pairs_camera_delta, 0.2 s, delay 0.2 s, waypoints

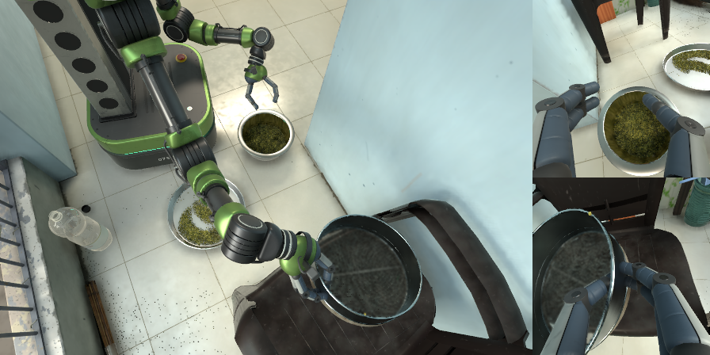R 125 250 697, 50 78 37, -80 58 -15, 0, tips 0 -7 145, 12 5 145, -12 10 146. L -4 -295 1235, 32 94 10, -93 30 19, 60, tips 0 39 146, 12 -38 147, -12 -38 146. Camera 1290, 4 -41 -91

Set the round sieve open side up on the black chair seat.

R: position x=+14 y=+14 z=-19 rotation rx=+7.5 ry=-7.8 rz=+9.6 thumb thumb_x=+0 thumb_y=+27 thumb_z=-16 index index_x=+0 index_y=-17 index_z=-9 middle middle_x=+0 middle_y=-27 middle_z=-14 | L: position x=-24 y=-40 z=+105 rotation rx=+5.4 ry=+14.2 rz=+3.9 grip=-1 thumb thumb_x=+0 thumb_y=+0 thumb_z=+0 index index_x=+0 index_y=-1 index_z=-1 middle middle_x=+0 middle_y=-1 middle_z=+0
